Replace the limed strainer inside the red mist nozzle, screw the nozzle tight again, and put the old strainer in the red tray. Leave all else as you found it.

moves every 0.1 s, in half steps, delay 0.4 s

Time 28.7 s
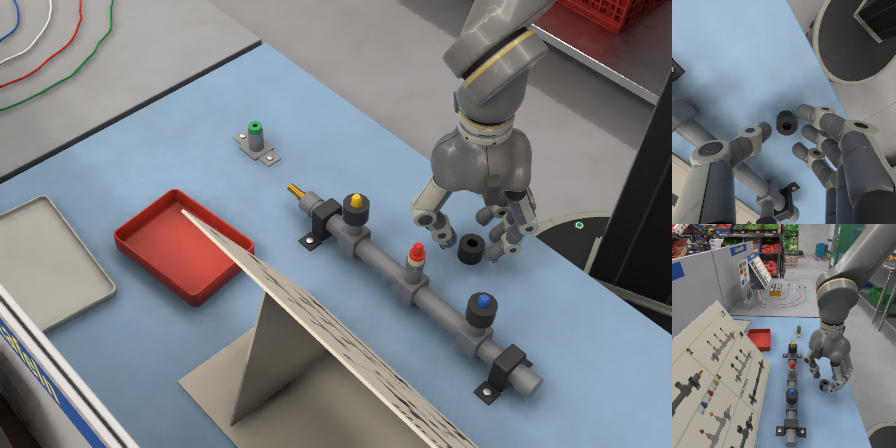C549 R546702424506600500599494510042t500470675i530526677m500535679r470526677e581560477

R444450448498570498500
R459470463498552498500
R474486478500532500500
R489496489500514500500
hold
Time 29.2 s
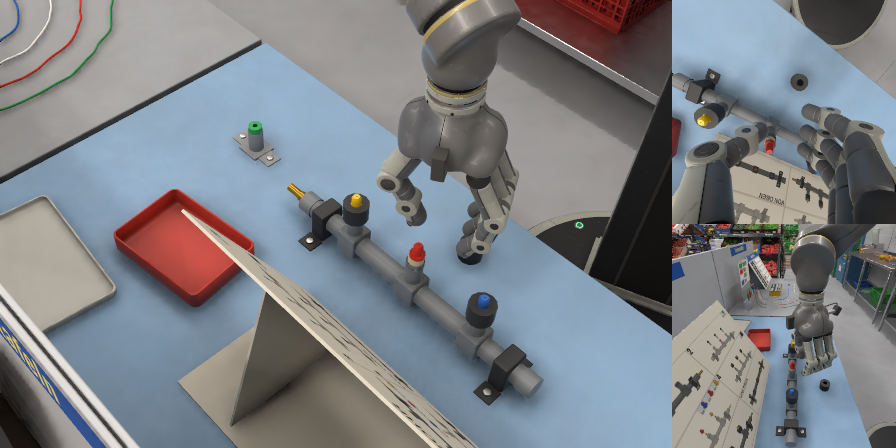C549 R533683412506600498592493462042t500466675i530531678m500532678r470531678e584557472

hold
hold
R500516500t500507501i500491500m500491500r500491500
R500534500t500511501i500488500m500488500r500488500
R500534500t500511500i500488500m500488500r500488500
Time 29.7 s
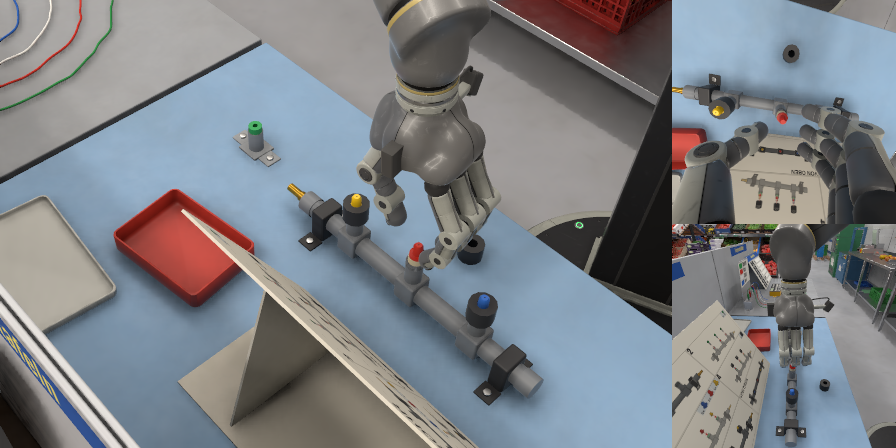C549 R527679406507600495578492438042t500466675i530531678m500532678r470531678e584560468

R502526500t500512500i500488500m500487500r500488500
R502516500t500506500i500494500m500495500r500494500
R500508500t500505500i500494500m500494500r500494500
R500504500t500505500
Rt500503499i500498499m500497499r500498499
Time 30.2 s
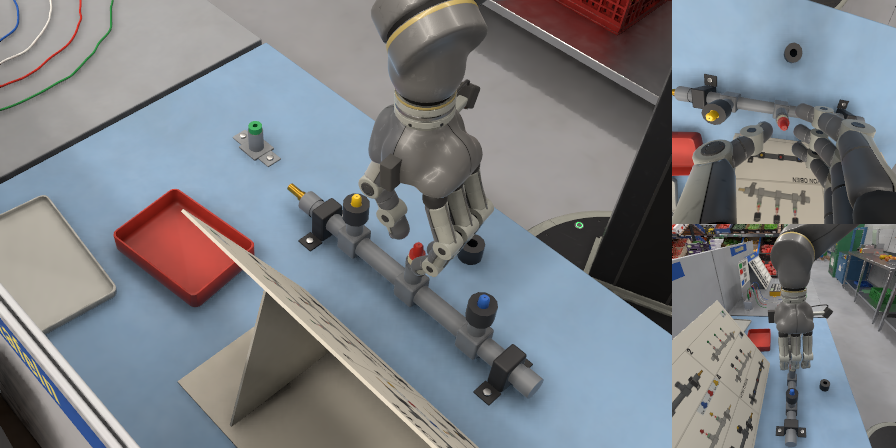C549 R526684406507600495578492439024t500474676i530522678m500522678r470522678e582562467

Rt500506498i500497499m500496499r500497499
Rt500507497i500496498m500495498r500496498
Ri500497499
Ri500497499m500494498r500497499
Rm500493498
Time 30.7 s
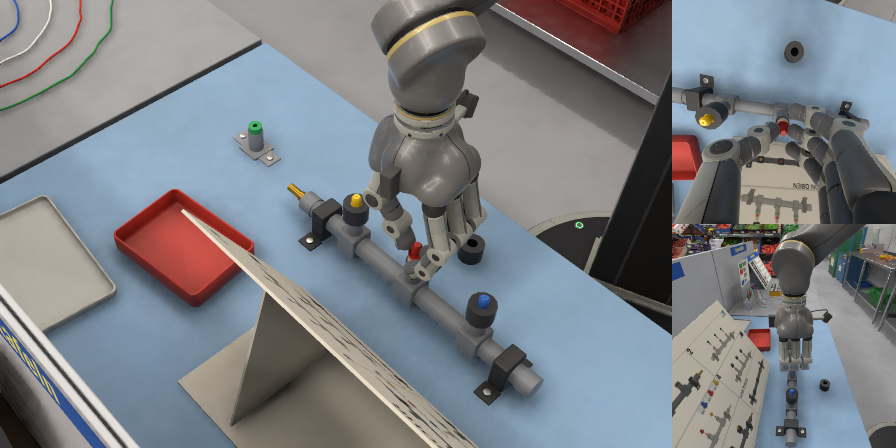C549 R527687406506600495578492439009t500482676i530513678m500515679r470513678e581563467

R500498500
R500486500
R498472504
R485464519500502500500
R471466538500504500500
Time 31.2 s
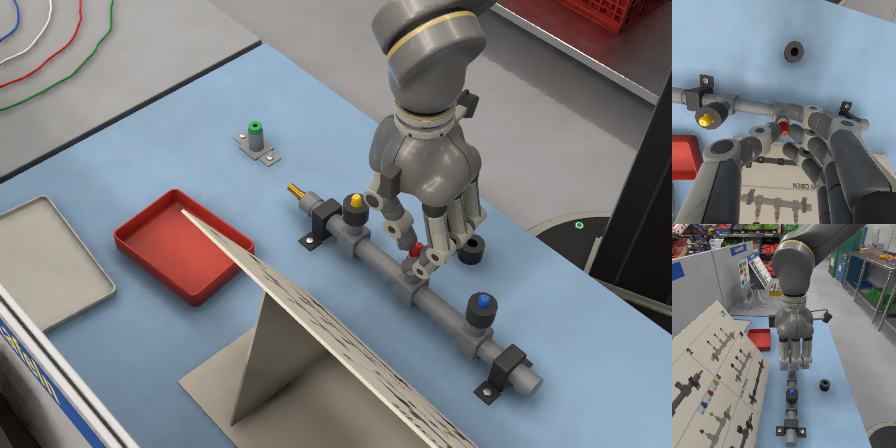C549 R527687406506600495579492439007t500484675i530509677m500515679r470509676e581563467

R451478564500508500500
R436488581500512500500
R431498589500516500500
R429504590500520500500
R431510589500522500500
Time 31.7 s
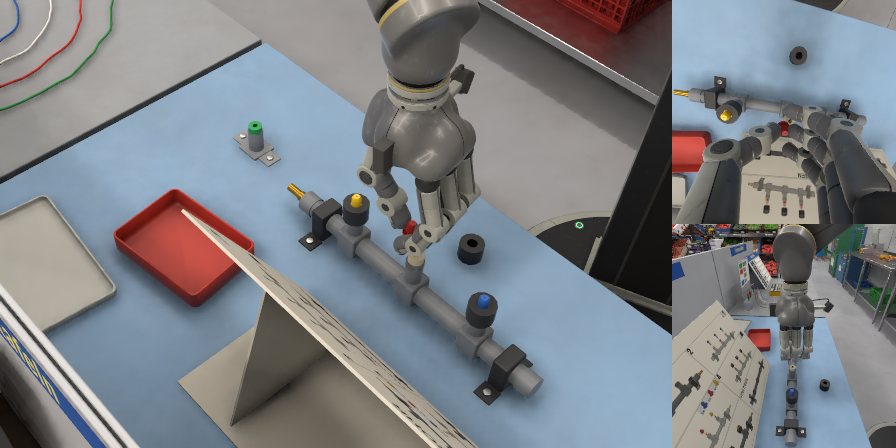C549 R523680410506600495578492437007t500484675i530509677m500515679r470509676e583560470

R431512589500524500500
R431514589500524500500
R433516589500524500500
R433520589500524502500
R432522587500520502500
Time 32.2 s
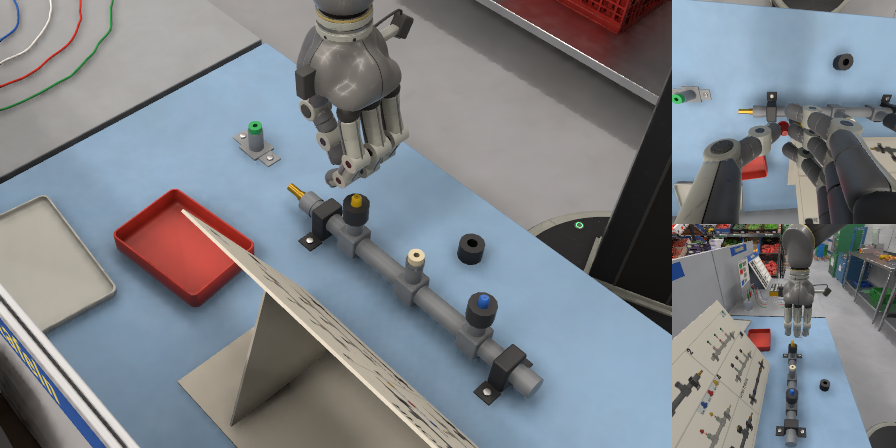C549 R504680434505600494566492425007t500484675i530509676m500515679r470509676e577564480

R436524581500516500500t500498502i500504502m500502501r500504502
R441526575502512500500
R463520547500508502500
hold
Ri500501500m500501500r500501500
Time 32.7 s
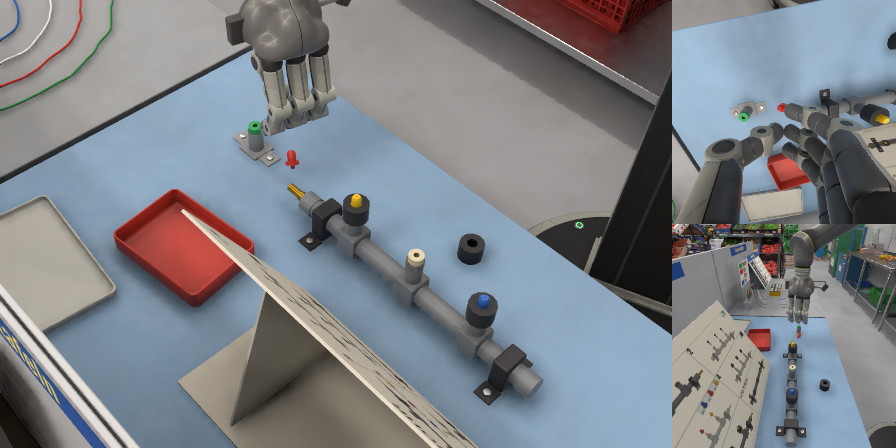C549 R485684459504600493548492413000t500488674i530509676m500509677r470509676e569575489

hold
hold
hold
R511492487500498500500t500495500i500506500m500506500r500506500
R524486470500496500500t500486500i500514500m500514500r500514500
